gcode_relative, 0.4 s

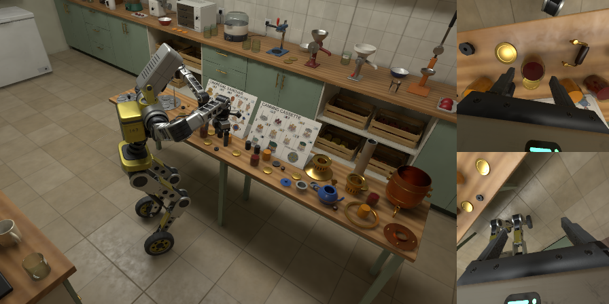R 335 -323 300, 0 0 -100, 0 -100 0, 110. L 390 104 95, 0 0 -100, -16 99 0, 71. Base. Camera -154 -1444 1195, 33 70 -63, 92 -40 5

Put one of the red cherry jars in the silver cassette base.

T2 G91 G1 X-0.3 Y0.8 Z-42.1 A-0.1 B-0.4 C0.5 S71.4
